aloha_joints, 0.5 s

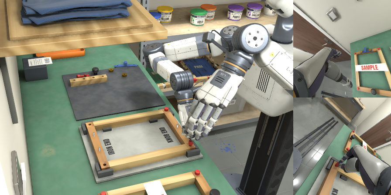R joints 67 37 -74 121 75 -64 0, 411 -2 83, 0 0 -100, 17 98 0, 0, tips 15 41 125, 16 53 126, 6 44 69, -10 40 61, -22 40 55. L joints 110 41 -71 84 71 -102 50, 611 255 412, 0 0 -100, -97 -24 0, 96, tips 15 12 123, 21 -106 124, 4 -106 125, -13 -107 122, -28 -104 102. Torso joints 629. Base. Camera 1096 750 924, -44 -70 -56, -86 50 5
[1.924, 0.719, -1.238, 1.467, 1.235, -1.780, 0.875, 1.00, 0.015, 0.012, 0.123, 0.021, -0.106, 0.124, 0.004, -0.106, 0.125, -0.013, -0.107, 0.122, -0.028, -0.104, 0.102, 1.166, 0.649, -1.286, 2.110, 1.314, -1.109, -0.005, 0.00, 0.015, 0.041, 0.125, 0.016, 0.053, 0.126, 0.006, 0.044, 0.069, -0.010, 0.040, 0.061, -0.022, 0.040, 0.055, 0.629, 0.000, 0.000, 0.000]

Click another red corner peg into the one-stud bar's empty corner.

[1.922, 0.717, -1.239, 1.461, 1.234, -1.777, 0.871, 1.00, 0.015, 0.012, 0.123, 0.021, -0.106, 0.124, 0.004, -0.106, 0.125, -0.013, -0.107, 0.122, -0.028, -0.104, 0.102, 1.134, 0.650, -1.304, 2.095, 1.284, -1.084, -0.024, 0.00, 0.016, 0.049, 0.122, 0.018, 0.045, 0.124, 0.007, 0.044, 0.069, -0.010, 0.040, 0.061, -0.021, 0.040, 0.055, 0.628, 0.000, 0.000, 0.000]
